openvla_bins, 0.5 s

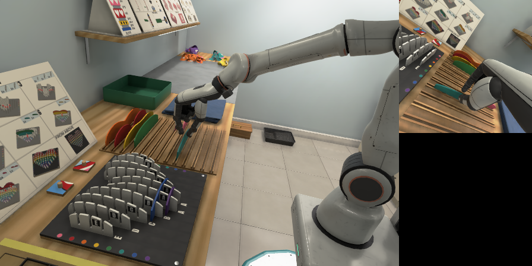R -49 -8 878, -19 86 47, -94 -29 14, 0, tips 21 51 177, 23 82 178, 9 61 105, -14 57 94, -31 55 85. Base. Camera 1302, 12 -88 -46

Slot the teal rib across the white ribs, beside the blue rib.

125 138 134 128 128 128 0 128 132 128 128 124 128 128 128 128 128 128 128 128 128 128 128 128 128
